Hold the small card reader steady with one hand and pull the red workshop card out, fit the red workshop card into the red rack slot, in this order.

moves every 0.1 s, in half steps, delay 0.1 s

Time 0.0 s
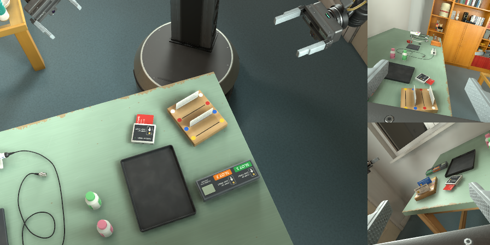C562 R413728458572507431433533434110e368748563 L569701421407507463463502593110e650718506

hold
R508502492503502503500 L487506497504498501500
R523506479508508508500 L467516493510498499500
R541512461514512513500 L440526488518496499500
R558518448519516515500 L418536484527492499500
R561518443522518519500 L412540481529492500500
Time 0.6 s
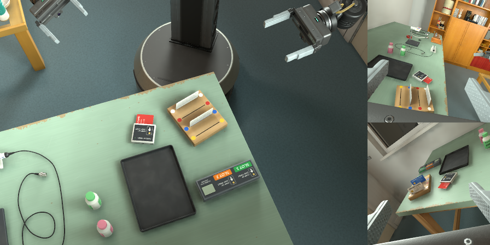C562 R418729452567516428427534440110e369748558 L560705419408511462461493592110e650716503

R558516448522518519500 L416540482529492500500
R555516451521518517500 L423536486527492501500
R555516453521516517500 L430532489529492500500
R555514451519516517500 L434528487529490500500
R556516449520518519500e528454394 L435524489531490500500
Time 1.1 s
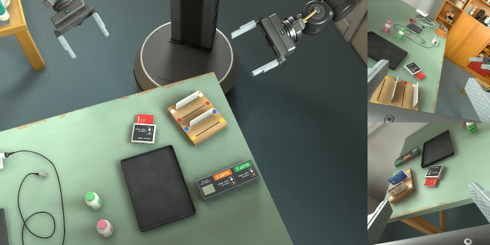C562 R433734438551540424414532459110e373745535 L539715416411522460455470584110e646709489

R563518445522518519500e522424388 L436522493535492498500
R565516444524520520500e524396379 L445518495535492498500
R565518444524520520500e538386379 L451514495537490498500
R563520443524520520500e558378382 L458510497537490498500
R563524443524520520500e575380391 L465506500535490500500
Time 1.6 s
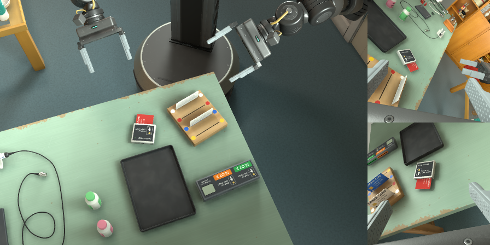C562 R449739423530562427405523480110e380725505 L524720414415536461447447567110e633718472

R562528441525520522500e596378398 L467504501535490500500
R564532438524518520500e617388413 L471502502537490498500
R559540436524518518500e624406430 L472502504537492498500
R552548435521516517500e628440447 L472500504535492498500
R542560434516514514500e623480463 L472500504535490500500
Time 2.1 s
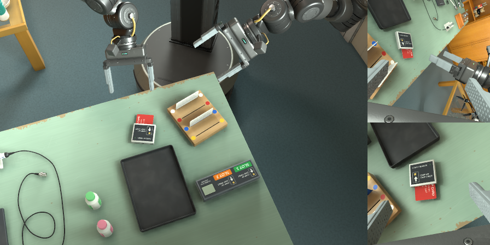C562 R464747406506580440400508501110e405696481 L516721415419548468442430542110e622716460

R532572437511510509500 L472498504537490500500
R522570446508506506500 L476500503533492499500
R516556460505504505500 L480500502524494497500e476480475
R512534476 L488500503514496498500
R509516493502500499500
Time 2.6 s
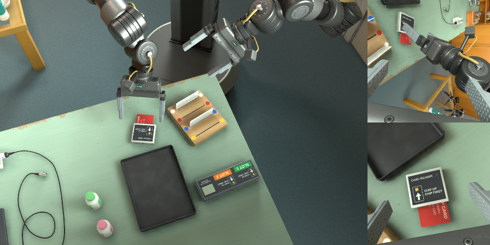C562 R470762392495585447400499509110e431696474 L510721415421557476439423517110e613713451

R504506501
hold
hold
hold
R500510494500500500484
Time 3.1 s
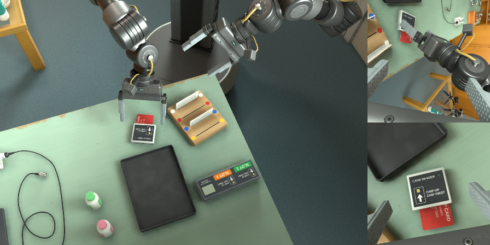C562 R470763391495585447400500509110e434696474 L510721415422558477439423516110e613712451

R501522487
R500534479
R501538475
R500534477
R499528484
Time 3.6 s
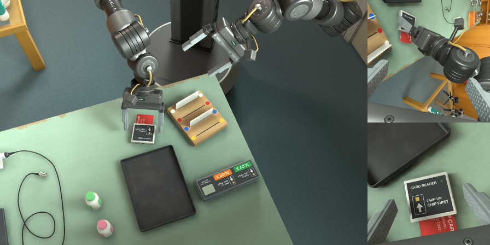C562 R470770387495585448400500509094e440699474 L510721415422558477438423516110e613712451

R499520488
R499512490
R501506496
L500500500
hold
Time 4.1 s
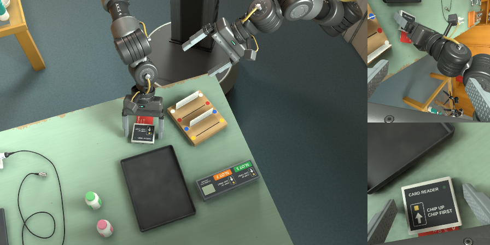C562 R470774384495585447400500509094e447702475 L510721415422558477439423517110e613712451

R498500501500500500460
R500500500500500500460
R500500500500500500460
R500500500500500500460
R500500500500500500490
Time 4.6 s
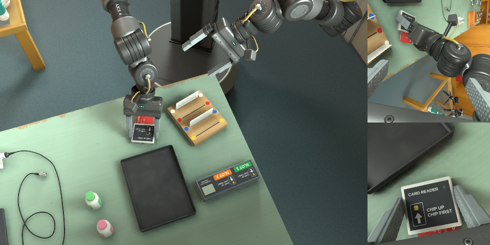C562 R470774384495585447400500509070e447702475 L510721415422558477439423517110e613712451

R500500500500500500490
R500500500500500500490
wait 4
R500482500 L500500500500500500460
R500464500 L500500500500500500460
R500444500499500498500 L500498500500500500460
R501432502499500496500 L498498501500500500460
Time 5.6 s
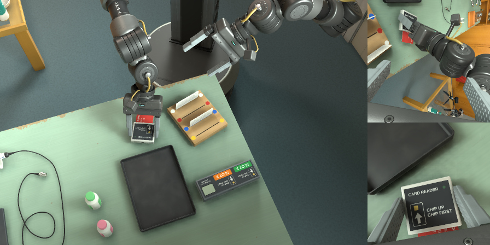C562 R470771384495585447400500509069e446700475 L510721415422558477439423516097e613712451

R504428505496500487500 L498500501500500500460
R509434510495500476500 L496502501500500500460
R510444514493500469500 L484510496500500500472
R513458515492498465500 L468522490
R513468515492498465500 L452536484
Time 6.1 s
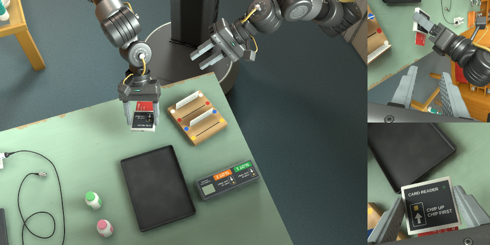C562 R472755386507583444401514508069e431694474 L509721415421557477439423516026e612712450

R512470513492500465500 L441544481
R514472513492500465500e435544520 L439544482
R513472515490500465500e440544521 L443540483
R511472516490500465500e443544525 L450536485
R512472513490500465500 L456532485
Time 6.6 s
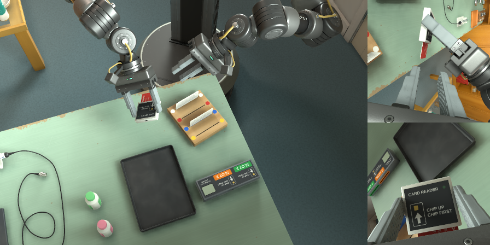C562 R476746390533570437412546505069e410704480 L494733410421558477439423516026e597721446

R509476510494500471500 L466524491
R507482509496500480500 L477516492
R506490507497498490500 L489508497
hold
R500500500499500498500
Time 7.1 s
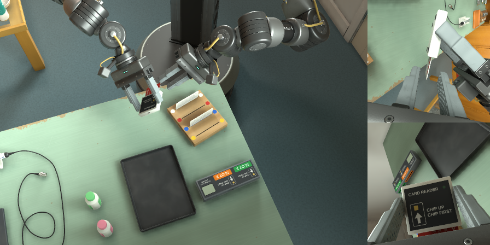C562 R478741392545560434422562503069e404709483 L487738409421558477439423516026e592723445

hold
hold
L491506496498500501500
L481514493
L470522490498502501500
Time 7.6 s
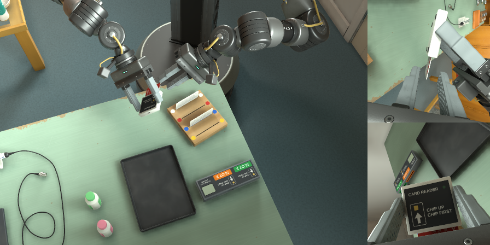C562 R477741392546559434422563503069e404709484 L486738408421557477439423517026e592724445

L466524489
L471520492
L479514493
L489508499
hold
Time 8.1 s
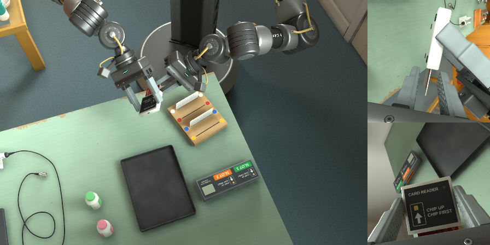C562 R477742392546560434422563503069e404709483 L479743406421557477439423518026e585727445

hold
L500500500500500500474
hold
hold
hold
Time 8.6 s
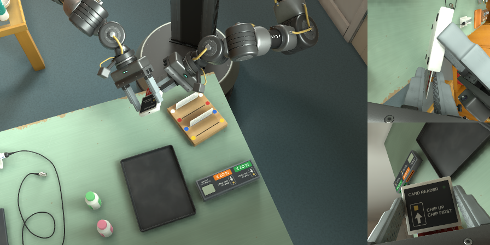C562 R478741392546560434422563503069e404709483 L479744406421557477439423518006e585727445

hold
hold
L500498506
L500500515
L501502525
L502502531
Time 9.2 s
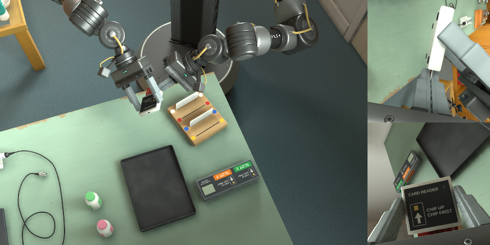C562 R478741392546560434422563503069e404709484 L479744407421557477439423518000e586727445

L504504536
L504504543
L506506550
L506506550
L503504541
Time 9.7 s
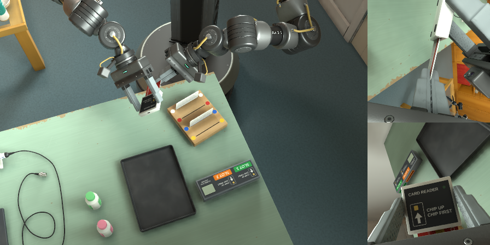C562 R477741392546560434422563503069e404709483 L480745416421557476439423518000e589730448

L502504531
L502502516
hold
hold
hold
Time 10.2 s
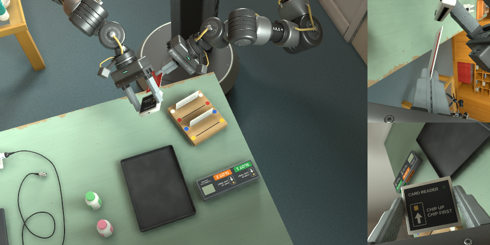C562 R478741392546560434422563503069e404709483 L481746423421557477439423518000e591731449

R497506497500500508500 L509494504499502496500
R494514493503500518500 L522490504496506493500
R492522488506500527500 L533484505495510489500
R490528486510500535500 L537484506494512487500
R487530485511500538500 L538482504494512485500
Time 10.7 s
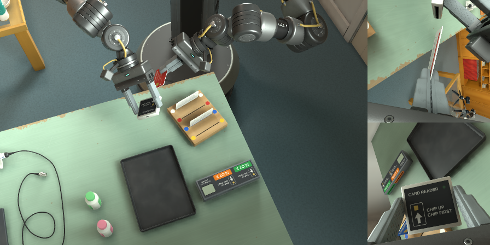C562 R476746390535569437412548505069e411704480 L487743424424561479435428524000e594726447

R485530485509500539500 L539484506494514485500e526452489
R485530485508500537500 L539482506492514486500e528440488
R484532486508502537500 L537482506491514484500e532436489
R485538485509502539500 L535484505493514483500e524436489
R485544485508500537500 L532486503494514485500e521440492
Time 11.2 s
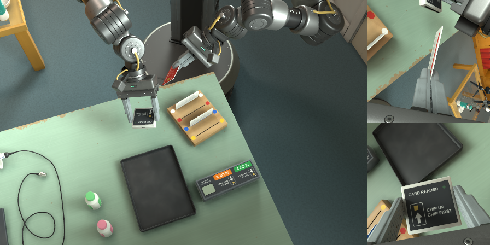C562 R472755386509582444402516508069e429695474 L497739425431570483430439537000e601711444

R488562489506500529500 L529488500494512485500e517444493
R492574494504500520500 L524492497494512485500e506452492
R495574497 L519494493493514483500e502456491
R498560499 L516498489493514483500e500456492
R500540500 L515498485494512485500e498454492
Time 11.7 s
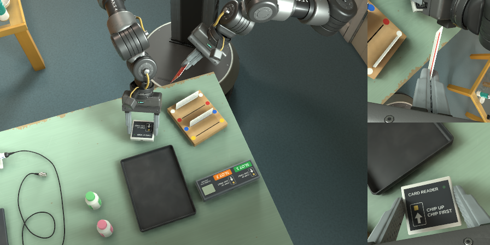C562 R470770384496585447400500508069e444699474 L502737423438577486428450548000e603701443

R502522501500500500525 L514502484492512486500e496456493
R501508502 L515504481492514486500e492460492
L514504482493514483500e487462491
L512506482493512483500e483470490
L512510484491512484500e485474492
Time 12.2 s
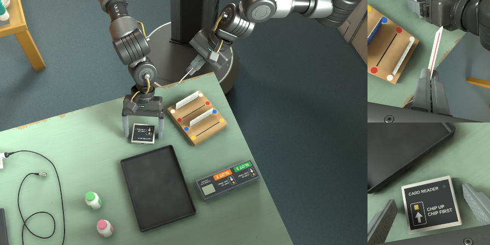C562 R470775384496585447400500508094e445703475 L506738419447584487428464560000e601690441

L512512484492512486500e490468494
R502498501 L511514487494512485500
R501486510 L511516487494514485500
R501470518 L509518487492514486500
R503450532501500496500 L508520485492512486500
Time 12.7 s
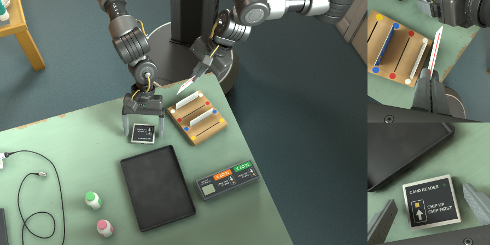C562 R470772386496585447400500508094e441701475 L509742414458590487433479571000e597684439

R508436543503498489500 L508520485493512483500e481470493
R509436547506496477500 L508520485493512483500
R513446544508494469500 L508520485491512484500e479478493
R515454539511494464500 L508524485492514486500e482482495
R519458536511494464500 L510526485492512486500e482486495
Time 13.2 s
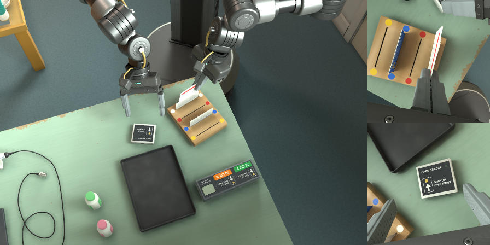C562 R473758396512586450402517505094e425698475 L511747411468593485439492578000e592680437

R519462536511492464500 L513532488494510487500e486500496
R518464534511492464500 L512538492495508491500
R514470529508494469500 L509536495
R512476520506496477500 L503530497
R507488510 L502518499
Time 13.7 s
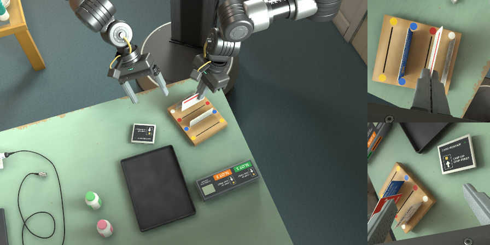C562 R477749404539581457411545502094e411701479 L513756408474595483444500583000e589680436

R503496503503498495500
hold
hold
hold
L500502500
L500506500
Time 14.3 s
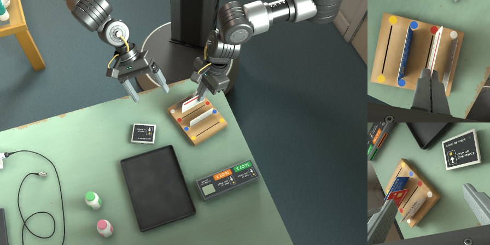C562 R478748405543580459412548502094e410701479 L514757408474595483444500583000e589682436

L500510500
L500512500
L500512500
L502510499
L502510499
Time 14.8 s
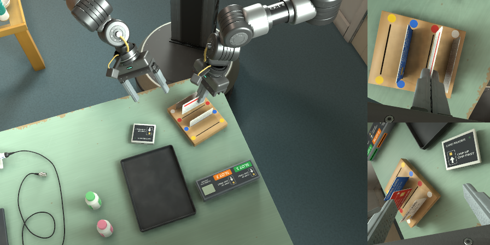C562 R478748405543580459412548502094e410701479 L514760408474595483444500583000e589684436

L502512499
L500512500
L500510500
L500510500
L500508500
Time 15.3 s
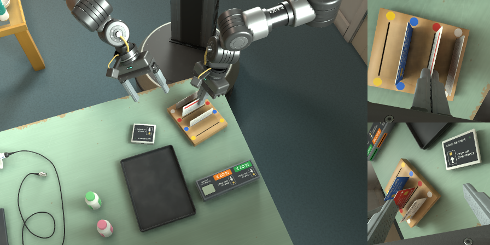C562 R478748405543580459412548502094e410701479 L514763408474595483444500583000e589685436

L500506500
L499502498
L502502499
L502504501
L501506504
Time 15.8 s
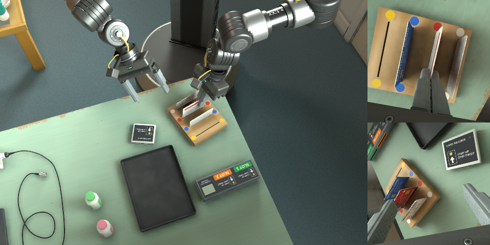C562 R478748405543580459412548502094e410701479 L514764408474595483444500583000e589686436

L501508502501500498500
L498508501503500495500
L498510499505500495500
L496510499503500495500
L498510499
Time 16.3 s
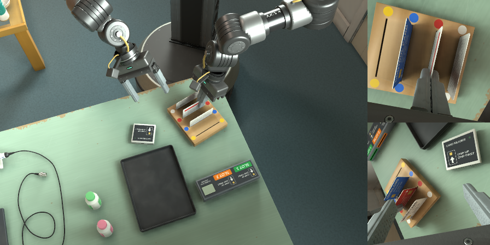C562 R478748405543580459412548502094e410701479 L514766408476596484444500583000e587687436

L500506500
hold
hold
L500502500502500499522
hold
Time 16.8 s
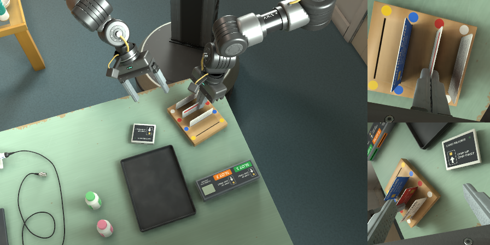C562 R478748405543580459412548502094e410701479 L514768408478596485444500583000e586687435

hold
hold
hold
hold
L501496502
L503484503
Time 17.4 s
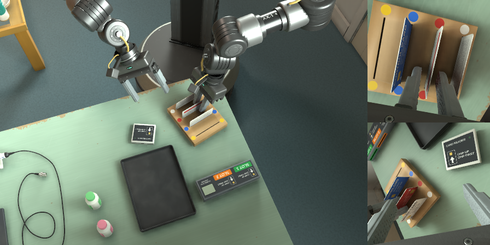C562 R478748405543580459412548502094e410701479 L514768408478596486444500583022e585687435

L507470504
L511450509
L514436513
L519428522e524450510
L519426532500500500538e523430514
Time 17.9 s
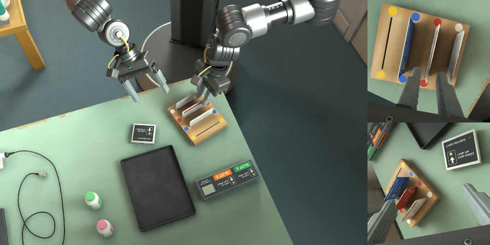C562 R478748405543580459412548502094e410701479 L516759409478596485444500583022e588682436

L521422544e529414521
L523422552e530422525
L521434546e525436524
L514452534e516448520
L507474519e508468512
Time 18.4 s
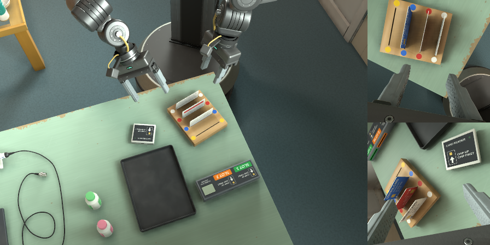C562 R478748405543580459412548502094e410701479 L522738421478596485444500583060e597661442

hold
hold
hold
L500500500
hold
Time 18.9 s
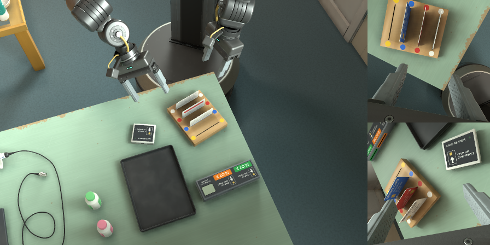C562 R478748405543580459412548502094e410701479 L523736422478596485444500583060e597660443

hold
hold
hold
hold
hold
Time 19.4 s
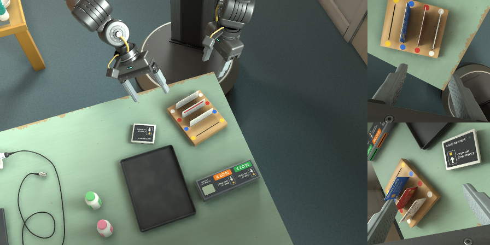C562 R478748405543580459412548502094e410701479 L523736422478596485444500583060e597660443

hold
hold
hold
hold
hold
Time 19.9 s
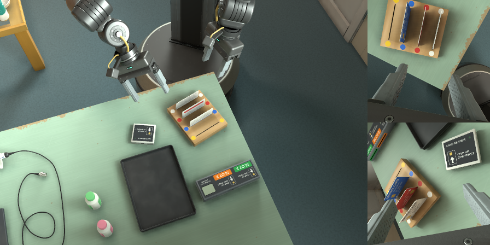C562 R478748405543580459412548502094e410701479 L523736422478596485444500583060e597660443

done
